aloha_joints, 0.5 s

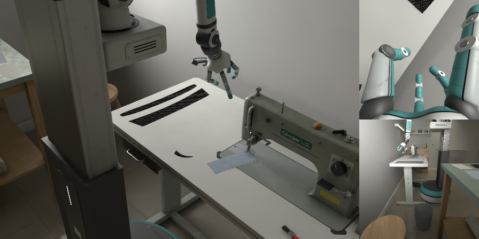R joints -8 63 108 0 -23 27, 623 81 901, 52 7 -85, 81 -34 47, 58, tips 0 -43 147, 113 -37 129, 20 27 147, -20 27 147, -113 -37 129. Torso joints 916. Camera -450 -872 1610, 55 64 -54, 76 -66 -1
[-0.142, 1.099, 1.884, 0.006, -0.398, 0.465, 0.37, 0.000, -0.043, 0.147, 0.113, -0.037, 0.129, 0.020, 0.027, 0.147, -0.020, 0.027, 0.147, -0.113, -0.037, 0.129, 0.916]

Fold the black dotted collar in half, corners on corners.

[-0.283, 1.220, 1.725, -0.028, -0.196, 0.314, 0.30, 0.000, -0.034, 0.146, 0.113, -0.037, 0.128, 0.018, 0.025, 0.146, -0.018, 0.025, 0.146, -0.113, -0.037, 0.128, 0.916]
